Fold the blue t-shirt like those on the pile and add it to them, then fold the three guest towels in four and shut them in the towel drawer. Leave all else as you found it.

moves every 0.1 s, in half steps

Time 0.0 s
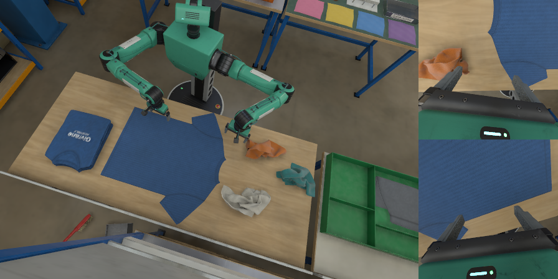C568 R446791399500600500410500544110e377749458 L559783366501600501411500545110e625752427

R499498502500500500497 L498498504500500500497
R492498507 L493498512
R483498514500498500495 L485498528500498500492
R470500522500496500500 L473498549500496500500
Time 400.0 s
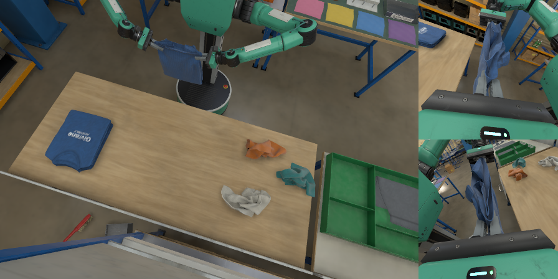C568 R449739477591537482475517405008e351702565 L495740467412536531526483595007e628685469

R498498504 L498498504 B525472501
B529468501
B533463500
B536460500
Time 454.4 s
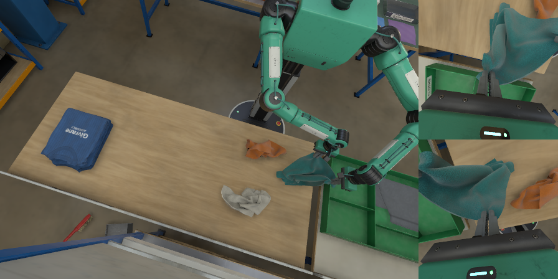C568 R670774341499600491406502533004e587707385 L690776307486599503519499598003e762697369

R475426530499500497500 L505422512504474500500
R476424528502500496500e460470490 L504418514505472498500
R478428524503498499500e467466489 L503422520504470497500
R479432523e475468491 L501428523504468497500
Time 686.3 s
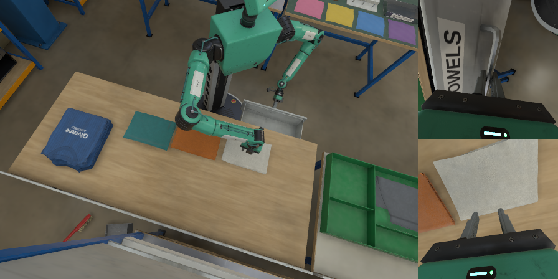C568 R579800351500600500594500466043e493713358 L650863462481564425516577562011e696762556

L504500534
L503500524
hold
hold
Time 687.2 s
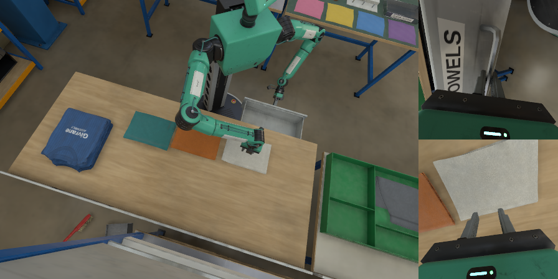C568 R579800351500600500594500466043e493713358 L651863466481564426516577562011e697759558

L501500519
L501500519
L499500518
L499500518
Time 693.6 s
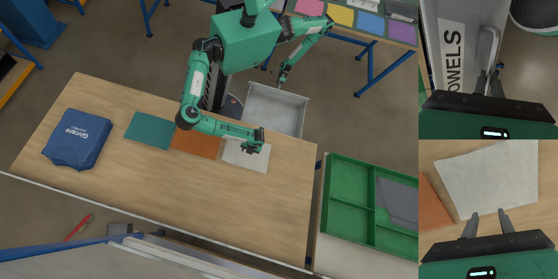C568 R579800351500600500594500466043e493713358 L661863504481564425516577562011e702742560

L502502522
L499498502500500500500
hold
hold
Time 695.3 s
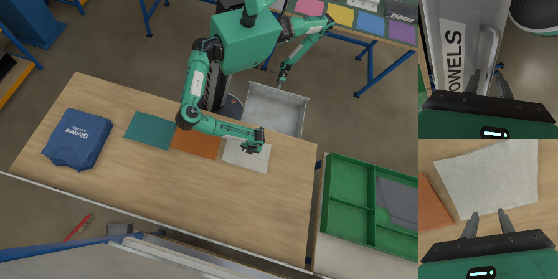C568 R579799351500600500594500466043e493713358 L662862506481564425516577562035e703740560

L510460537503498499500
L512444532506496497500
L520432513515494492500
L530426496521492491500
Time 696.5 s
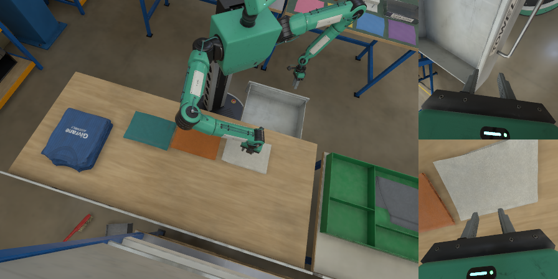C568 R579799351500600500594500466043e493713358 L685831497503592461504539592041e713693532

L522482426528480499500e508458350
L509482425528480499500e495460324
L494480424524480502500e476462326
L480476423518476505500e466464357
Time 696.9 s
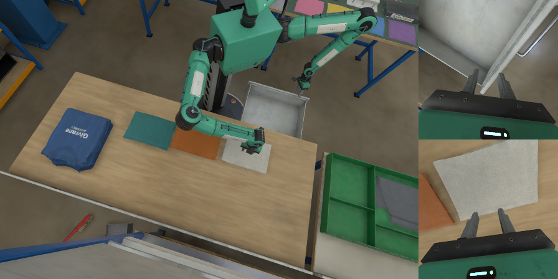C568 R580800351500600500594500466043e493713358 L688828480507598482491519598041e712685497

L476476423512474507500e467470398
L472476421508474507500e468474421
L469478422508474507500e466478429
L468478421508476507500e463478430
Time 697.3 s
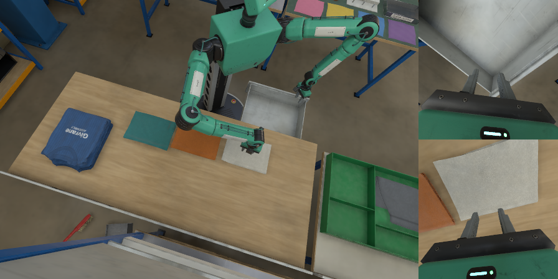C568 R579799351500600500594500466043e493713358 L682823463505600491471510595041e705679478

L463478421506476506500e460480431
L460480426506478506500e470490450
L459482432506480506500e486502472
L461484442504482505500e495508484
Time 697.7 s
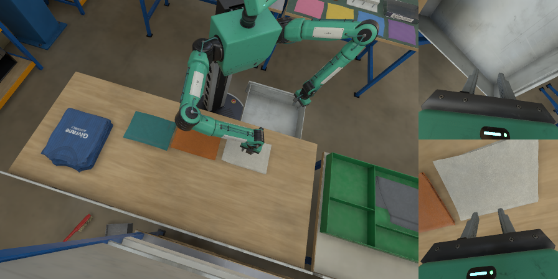C568 R579800351500600500594500466043e493713358 L674819446502600497455503589041e699677468

L466488457504486505500e499512486
L475492471503492504500e499510488
L487496486e499506493
L496498498e499504497
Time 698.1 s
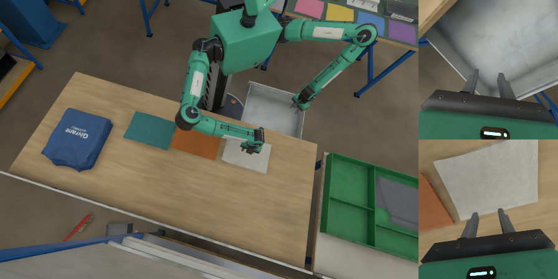C568 R579800351500600500594500466043e493713358 L669818439500600500449500586041e699678467

hold
hold
hold
L504496502500498500500
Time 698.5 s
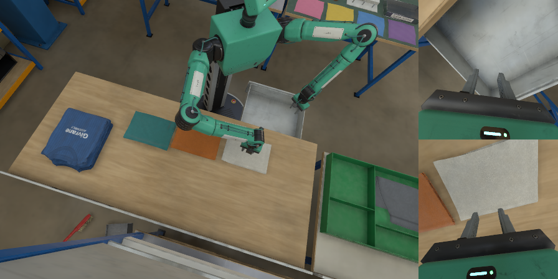C568 R579799351500600500594500466043e493713358 L669818439500600499450501586041e699678467

L513492505499494497500
L526484507498492495500
L537478511497490494500e513488539
L549472515496486491500e519486553
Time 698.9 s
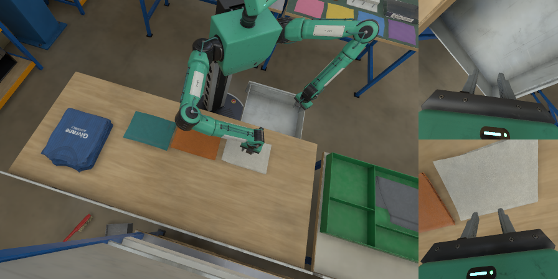C568 R579800351500600500594500466043e493713358 L675815439503600498445503583041e701676472

L558466520495482488500e519484562
L562462524495478488500e517482573
L563462532494476490500e518488585
L561460535494474490500e518492594
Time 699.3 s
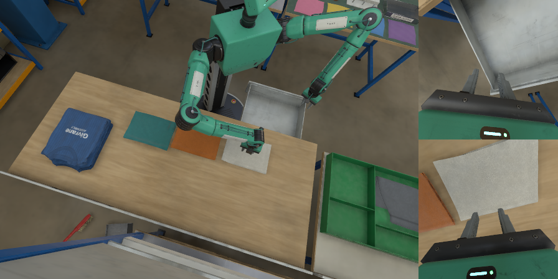C568 R579800351500600500594500466043e493713358 L687808444511599496435510575041e705672490

L559462539494472490500e517500598
L552466542493470492500e516512604
L542472543491470495500e514522608
L529478543492470498500e513534607
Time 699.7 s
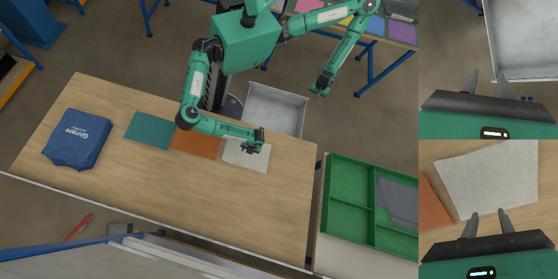C568 R579799351500600500594500466043e493713358 L700800453518598493419519556041e708674515

L518484539494472499500e512548600
L508492532493474501500e510562592
L497498523491476504500e507574588
L485504515490478506500e506584574
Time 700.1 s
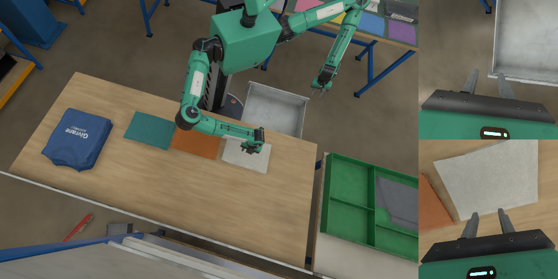C568 R579800351500600500594500466043e493713358 L702798460518598490410520537041e710687537

L475506505492480507500e507592563
L466508495493484510500e506600549
L459508487493488510500e504602534
L457508479491492509500e503600524
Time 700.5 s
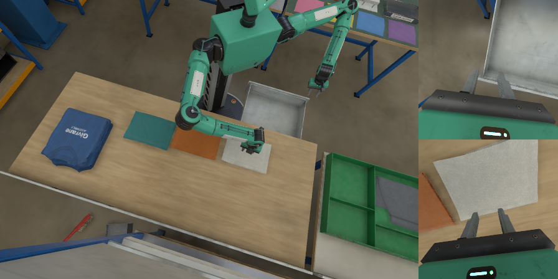C568 R579799351500600500594500466043e493713358 L696800459513598486404516524041e711706547

L455506474491494509500
L454502471493496508500
L454498471494498506500e500590491
L458496468493500505500e500574487
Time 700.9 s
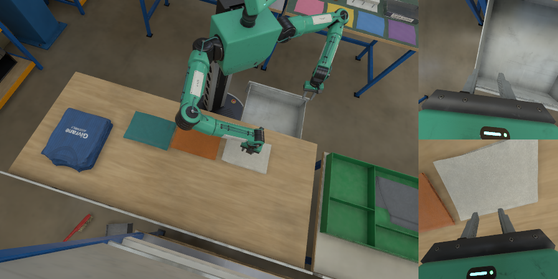C568 R579800351500600500594500466043e493713358 L687801452508598481403512520041e711725548

L462494470493502505500e499562481
L467494477495502504500e499550481
L474494481496502503500e501538482
L481496485e501530485
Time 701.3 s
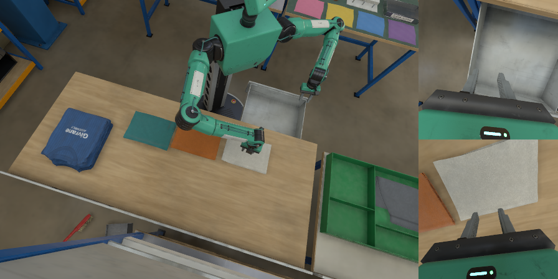C568 R579800351500600500594500466043e493713358 L680800446504597477403509521041e711735545

L489496492499500502500
L495496497
hold
L496498503
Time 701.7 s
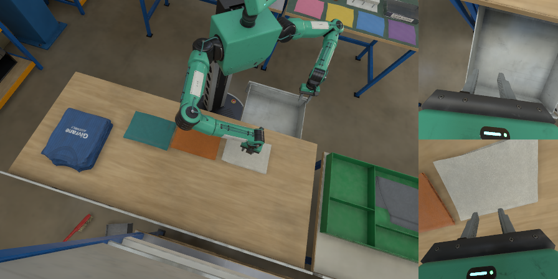C568 R579799351500600500594500466043e493713358 L679800445504597477403509521041e711737544

hold
hold
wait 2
L496500498499500502500
L492502493498498504500
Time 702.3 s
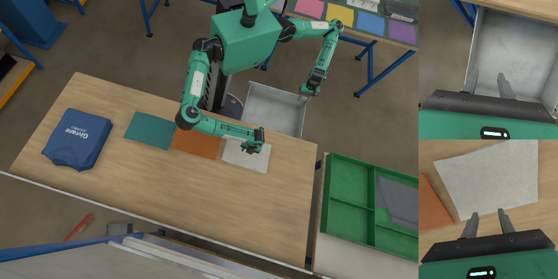C568 R579799351500600500594500466043e493713358 L678800445503597476403508521041e711737544

L483504489499498506500e500522487
L477508483500496509500e501530478
L470510475498496512500e499536472
L463512468499496515500e498542465
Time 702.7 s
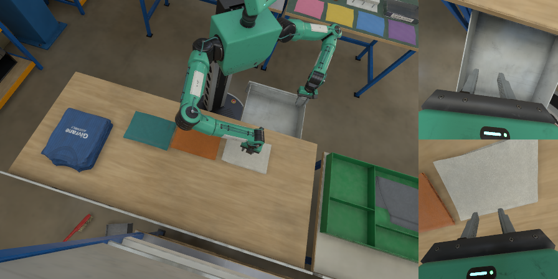C568 R579799351500600500594500466043e493713358 L673803440496597475402500518041e711743540

L455510462499496518500e499546456
L447510455499496518500e498548444
L437510448499498518500e498548436
L428506443500500521500e498544424
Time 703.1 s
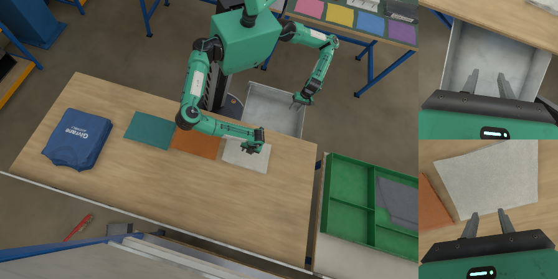C568 R579799351500600500594500466043e493713358 L661806429483595475402486516041e711752528

L421502439502502522500e497540414
L415498438504504518500e494534401
L409492437503508515500e490524392
L405488440504510514500e488512387
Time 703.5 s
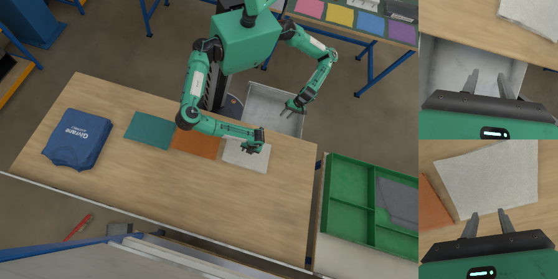C568 R579799351500600500594500466043e493713358 L645805417471593478405474518041e710759508

L404484441506510510500e485500380
L404482446508510507500e481490376
L408482452508512502500e476476376
L414482458508512498500e474462377
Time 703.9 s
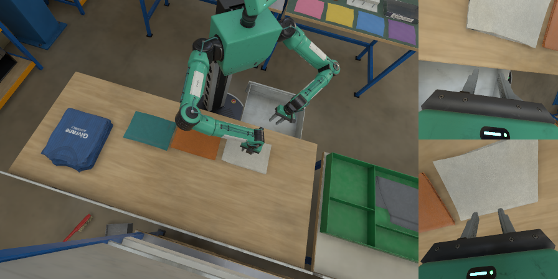C568 R579800351500600500594500466043e493713358 L622802403464593487409468525041e706757481

L422480464508512493500e469452381
L430482469508512489500e465444388
L439484474508510486500e462436398
L451486478506508485500e457428406
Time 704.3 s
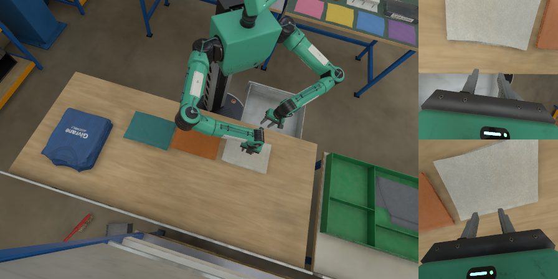C568 R579800351500600500594500466043e493713358 L608799396472596496408475531041e699745456

L463488480505506482500e459430421
L471490482504504480500e457432429
L479490484503504481500e457436440
L487490486502502480500e458434448
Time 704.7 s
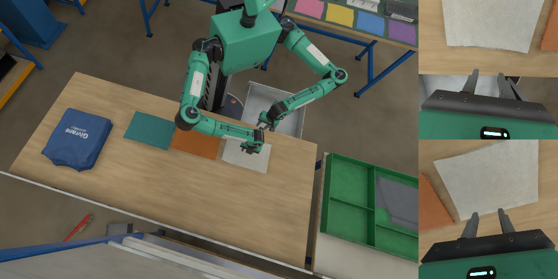C568 R579799351500600500594500466043e493712358 L602797392486599500407487533041e690730441

L493492487501502482500e465444460
L497492489500500484500e468454467
L500492491499500488500e473460474
L500496496500500491500e480474482
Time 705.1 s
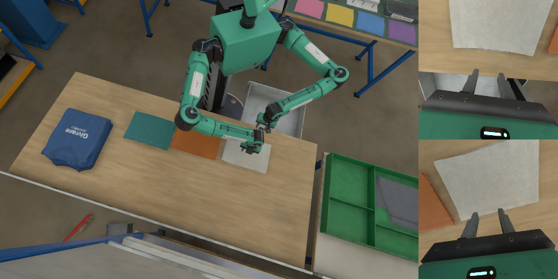C568 R579800351500600500594500466043e492713358 L602797390497600501406497534041e683719433

L500494496499500493500
L502500501
L502498501
hold
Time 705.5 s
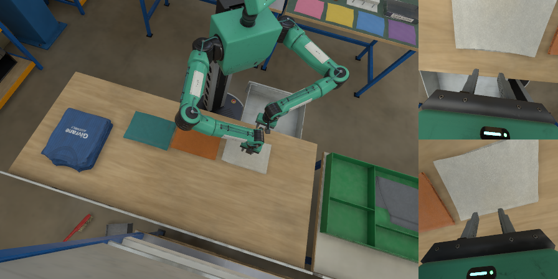C568 R579800351500600500594500466043e493712358 L602796389500600500406500534041e681716432

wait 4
L503498504
hold
hold
hold
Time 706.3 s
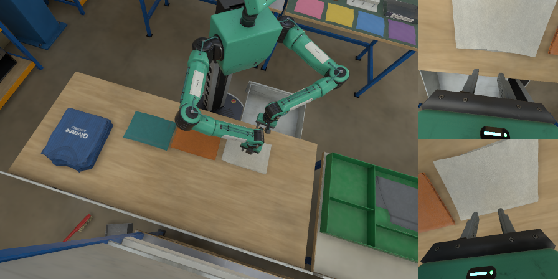C568 R579800351500600500594500466043e493712358 L602796389500600500406500534041e681716432

R501508494500498500500 L491512495500498500500
R505520482500496500500 L484526487498496499500
R510536473500494500500 L476546478498494499500
R511548467500492500500 L470562472500492500500
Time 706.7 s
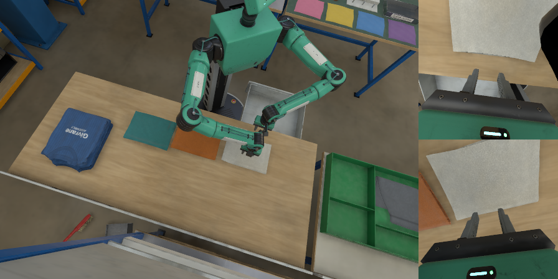C568 R580804347500600500595500469043e495715358 L599802386500600500405500531041e677720429

R511556467498490499500 L472570476500490500500
R510560473498492499500e530536498 L479574480497492501500e467548485
R510564482498494499500e532536499 L484578487497494501500e470546488
R507564488 L489576492e473548492
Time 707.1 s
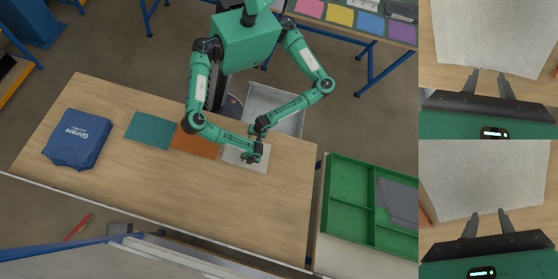C568 R582816341500600500597500474043e501723357 L594816381500600500403500526041e669730425

R504554493 L493560496e481540497
R504536497 L496540500e486526497
R502516501 L501520503e494512499
Le499508502
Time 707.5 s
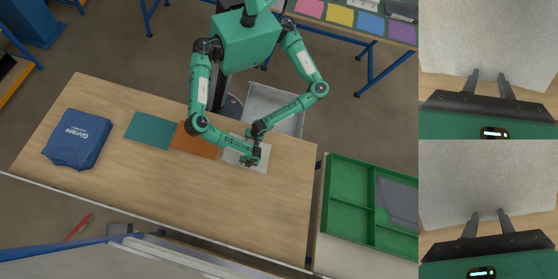C568 R583827339500600500597500475043e503728358 L593828380500600500403500525041e666736424

hold
hold
hold
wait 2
R503496504
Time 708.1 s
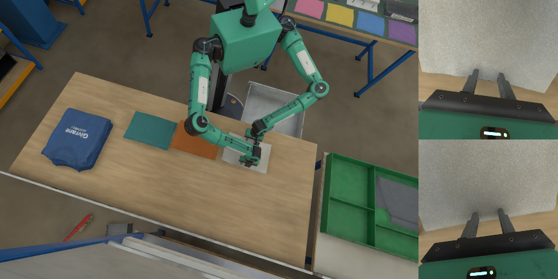C568 R583827339500600500597500475043e503728358 L593828380500600500403500525041e666737425

hold
hold
hold
R500500500 L499500502
R499502502 L499502502
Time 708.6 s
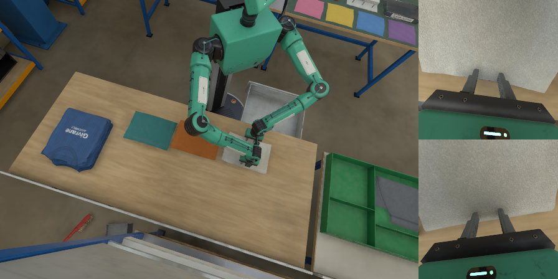C568 R583827339500600500597500475043e503728358 L593829380500600500403500525041e666737425

R501504503 L501504503
R501504503500500500497 L501504503
R501504503500500500496 L501506503
R501504503 L501506503
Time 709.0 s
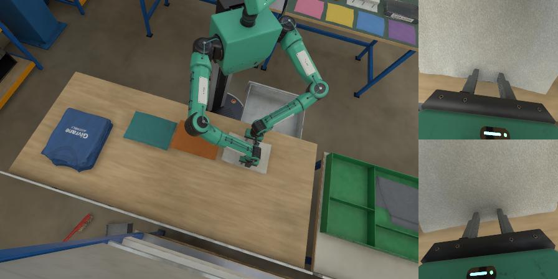C568 R583828339500600500597500475039e504729358 L593830380500600500403500525041e666738425

R501506503499500502503 L501504503
R501506503 L501504503
R501504503500500500500
R499504502 L502504501
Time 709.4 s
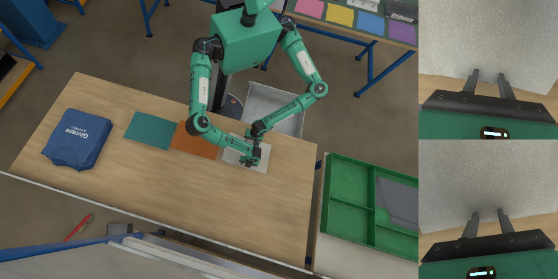C568 R583829339500600500597500475041e504729358 L592830380500600499403500525041e666738425

hold
hold
R501504503500500500495 L501504503500500500494
hold
